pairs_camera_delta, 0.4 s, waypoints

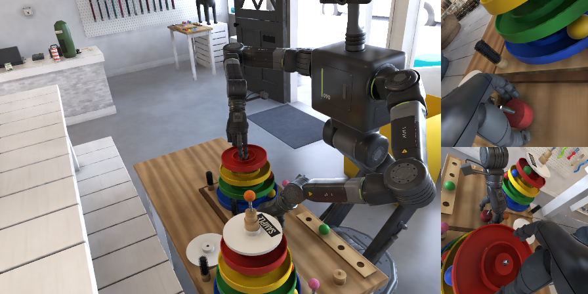R 85 4 1263, 10 87 48, -8 49 -87, 96, tips 15 -10 123, 24 104 125, 6 104 125, -10 40 66, -21 40 59. L 170 280 1172, 11 87 47, 89 13 -44, 56, tips 15 -11 125, 24 -82 126, 7 -82 125, -10 -40 66, -22 -39 60. Base. Camera 845, -10 -87 -48

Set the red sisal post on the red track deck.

R: position x=+0 y=+0 z=+0 rotation rx=-0.3 ry=+0.4 rz=+0.0 thumb thumb_x=+0 thumb_y=+0 thumb_z=+0 index index_x=+0 index_y=+0 index_z=+0 middle middle_x=+0 middle_y=+0 middle_z=+0 ring ring_x=+0 ring_y=+0 ring_z=+0 little little_x=+0 little_y=-1 little_z=+1 | L: position x=+0 y=+0 z=-1 rotation rx=+0.0 ry=+0.2 rz=+0.2 grip=-3 thumb thumb_x=+0 thumb_y=-3 thumb_z=+0 index index_x=-1 index_y=+2 index_z=+0 middle middle_x=+0 middle_y=+2 middle_z=+0 ring ring_x=+0 ring_y=+0 ring_z=-1 little little_x=+0 little_y=+0 little_z=+0 | base forward=+1 left=+0 turn_left=+0.0
